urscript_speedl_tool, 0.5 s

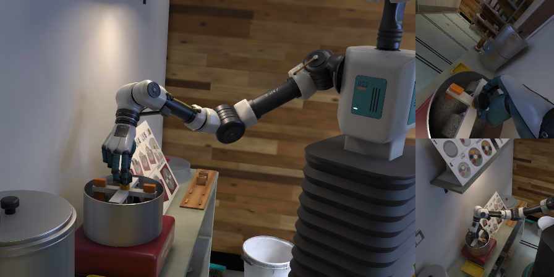R -191 443 1149, 0 100 0, -13 0 -99, 28, tips 14 25 124, 24 69 125, 6 67 124, -10 40 59, -21 40 54. Base. Camera 692, 2 27 96, 100 -8 0

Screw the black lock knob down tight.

speedl(in_tool([0.003, -0.005, 0.000, 0.01, -0.01, 1.94]), a=5)
rq_move(220)
set_thumb([0.000, 0.000, 0.000])
set_index([0.000, 0.000, 0.000])
set_middle([0.000, 0.000, 0.000])
set_ring([-0.002, 0.004, -0.005])
set_little([-0.001, 0.003, -0.006])
set_base([0.000, 0.000, 0.000])
